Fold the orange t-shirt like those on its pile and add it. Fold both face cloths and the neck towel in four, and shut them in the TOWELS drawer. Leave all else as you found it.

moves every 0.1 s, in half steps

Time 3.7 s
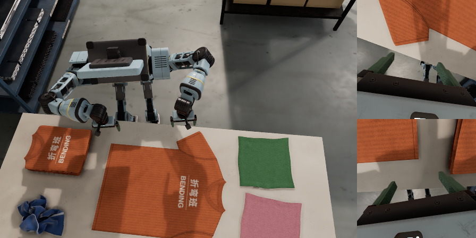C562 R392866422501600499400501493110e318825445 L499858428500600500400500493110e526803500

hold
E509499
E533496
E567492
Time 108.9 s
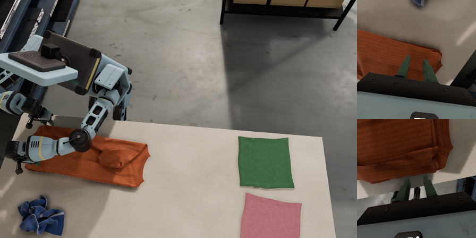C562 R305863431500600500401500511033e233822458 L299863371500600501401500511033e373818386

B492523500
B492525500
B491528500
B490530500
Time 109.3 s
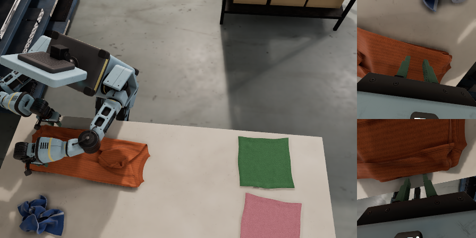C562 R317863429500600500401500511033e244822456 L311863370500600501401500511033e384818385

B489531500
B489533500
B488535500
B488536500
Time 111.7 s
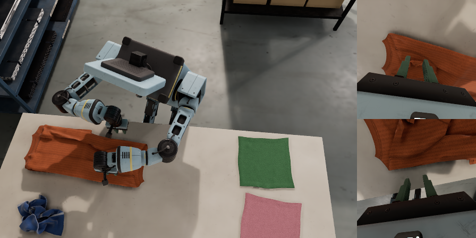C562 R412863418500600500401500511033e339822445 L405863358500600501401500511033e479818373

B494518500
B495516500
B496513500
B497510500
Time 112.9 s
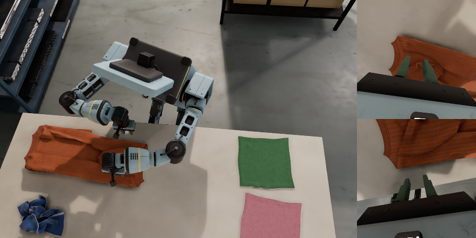C562 R420863416500600500401500511033e349822443 L414863357500600501401500511033e489818372

R511506495e505488493 L508506498
R519514489e514478487 L519512498
R532522483e525488479 L529522495
R541528476 L537530493
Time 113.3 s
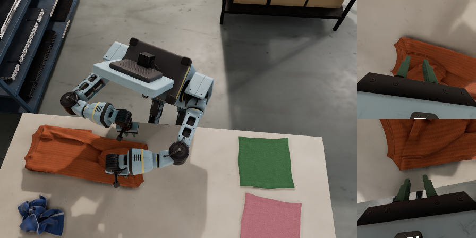C562 R425866413500600501401500511033e352819441 L418866356500600501401500511033e493819370

R547540473 L541542493
R547548473 L542548491
R542552476 L539552493
R534554479 L533554495498498501500
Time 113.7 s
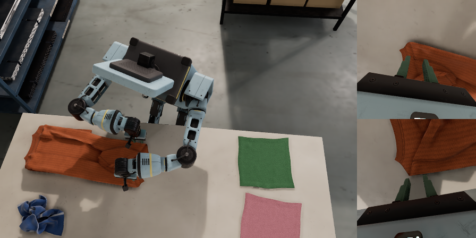C562 R435877408500600501401500511033e361824434 L427877354500600501401500511033e502825368

R527558483 L525560497
R521560488498500501500 L519560498
R514558491499500503500 L513558500501500502500e521524501
R508554494499500503500 L511554499500500504500
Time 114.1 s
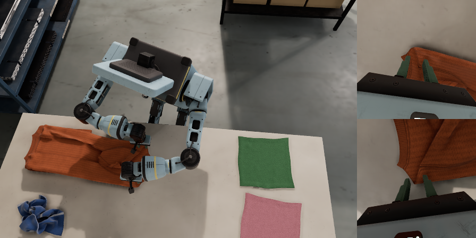C562 R439890405498600501401498511033e367831432 L431890354499600500401499510033e507831368

R503542496499500503500 L506542499500500504500
R502528499 L503530501
R500514500 L500514500
R500506500
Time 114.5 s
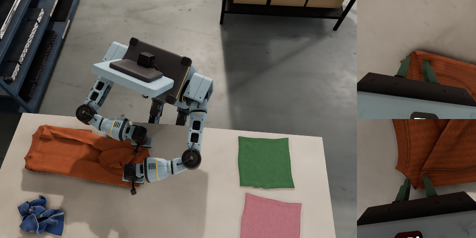C562 R439895405497600500401497511033e368835432 L431895354497600500401497510033e509835368

hold
R500500500
hold
R496502497 L495504503
R494506496 L491506504
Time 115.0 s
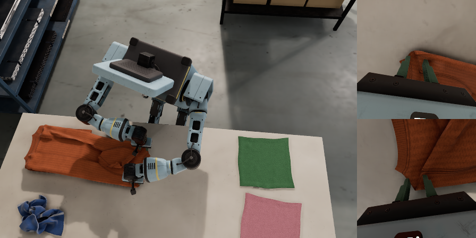C562 R439895404497600500401497511033e368835432 L431895354497600500401497510033e508835368

R495508498 L493508503
R498506501 L498508501
R500506500 L500508500
R500506500 L500506500
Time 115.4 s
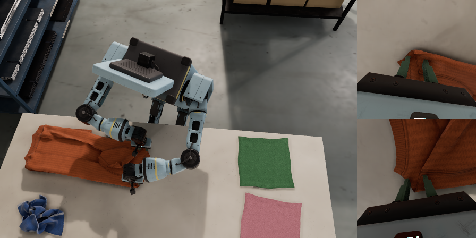C562 R438897404497600500401497511033e368835432 L430897354497600500401497510033e507836369

R500508500 L500508500
R500508500 L500508500
R500508500 L500508500
hold
hold
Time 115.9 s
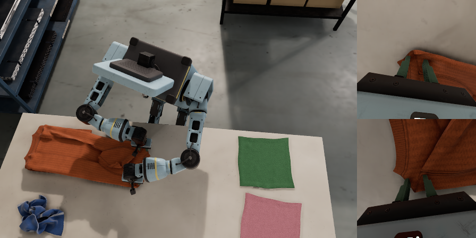C562 R438897404497600500401497511033e368836432 L430897354497600500401497510033e507836369

R500506500500500500490 L500508500500500500491
R500506500500500500490
hold
R500506500502500499504 L504508500502500499503
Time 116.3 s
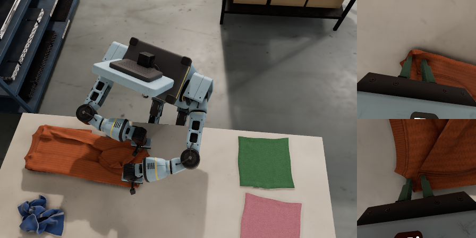C562 R438897404496600500401496511026e368836432 L430897354496600500401496510025e507836369

R500506500502500499495 L504508500502500499495
R500506500500500500490
hold
hold
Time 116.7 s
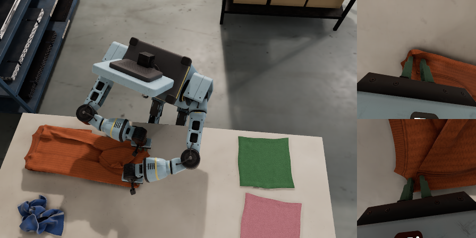C562 R438897404496600500401496511018e368836432 L430897355496600500401496510020e508836369

R502506499501500497494 L502510499499500498490
L502510499499500498490
R500508500501500497494 L504510500501500497495
R500506500500500500494 L504508500502500499495
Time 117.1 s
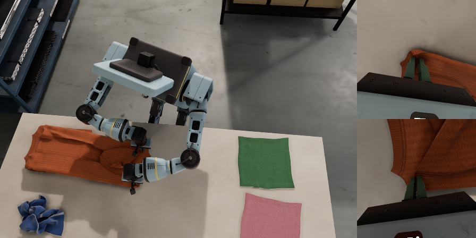C562 R438897404497600500401497511004e368836432 L430897355496600500401496510010e507836369

L504508498502500499495
R503508501502500499495
L503510501
R500506500
hold
